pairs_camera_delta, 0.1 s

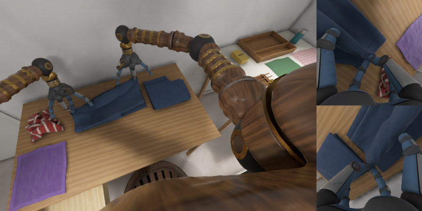R -162 -188 915, 8 67 74, -35 -68 65, 0, tips 0 -3 177, 116 0 177, 0 16 177, -116 0 177. L -537 27 839, 14 79 60, 33 54 -78, 0, tips 0 7 178, 115 0 177, 0 -11 178, -116 0 177. Base. Head -21 59. Camera 1595, 0 -51 -86

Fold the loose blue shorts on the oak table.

R: position x=-5 y=-2 z=+26 rotation rx=+0.0 ry=+0.1 rz=+0.0 thumb thumb_x=+0 thumb_y=+31 thumb_z=-26 index index_x=+0 index_y=+0 index_z=+0 middle middle_x=+0 middle_y=-45 middle_z=-39 ring ring_x=+0 ring_y=+0 ring_z=+0 | L: position x=-3 y=-2 z=+14 rotation rx=-2.0 ry=+0.5 rz=-0.3 thumb thumb_x=+0 thumb_y=-34 thumb_z=-28 index index_x=+0 index_y=+0 index_z=+0 middle middle_x=+0 middle_y=+46 middle_z=-42 ring ring_x=+0 ring_y=+0 ring_z=+0 | base forward=+0 left=+0 turn_left=+0.0
